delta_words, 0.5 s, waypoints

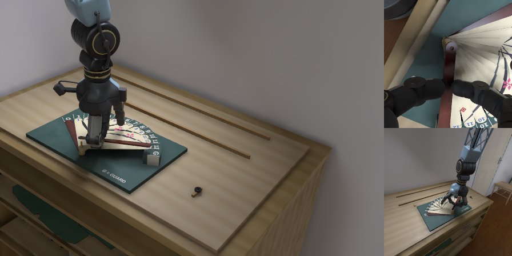R -182 616 924, 0 100 6, 6 -6 100, 7, tips 0 -16 157, 30 95 176, 0 14 161, -30 95 176. Camera 1472, 4 52 85, 100 -7 0

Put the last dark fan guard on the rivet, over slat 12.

R down 1 near 1 tipaway 10 ccw 1 tipright 1 close 7t500504498i500501500m500488493r500500500
